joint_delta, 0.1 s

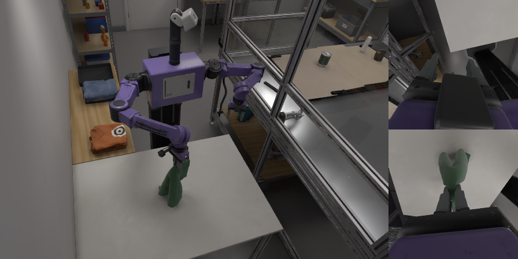R joints 100 34 87 75 58 117 74, 594 -188 258, 0 0 -100, -95 -30 1, 14. L joints 67 79 123 135 -41 -125 70, 361 271 230, 0 0 -100, -50 -87 0, 71. Torso joints 757. Base. Camera 1357 -528 1329, -63 34 -70, 41 91 7

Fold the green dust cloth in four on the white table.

R499464497478508490449493 B500500500
